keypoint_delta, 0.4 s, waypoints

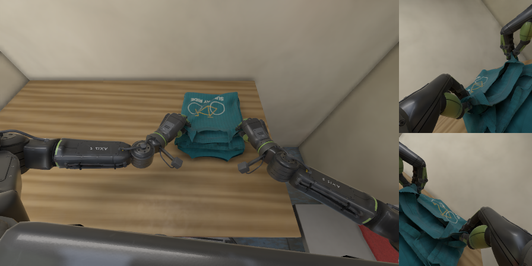R 154 509 378, -19 78 60, -22 -63 74, 0, tips 15 40 125, 22 51 126, 2 49 126, -13 47 122, -28 49 109. L -51 513 396, 32 78 54, -39 63 -67, 1, tips 15 -36 124, 22 -54 126, 4 -52 127, -12 -47 122, -27 -49 109. Base. Head 6 54. Camera 625, 0 81 58, 100 0 0

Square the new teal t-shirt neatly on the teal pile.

R498505485499501498496495505t507545472i496473486m503486491r500501500l500500500 L502505485502494508498499502t506456474i496528486m501516491r500500499l500500500 B500500500
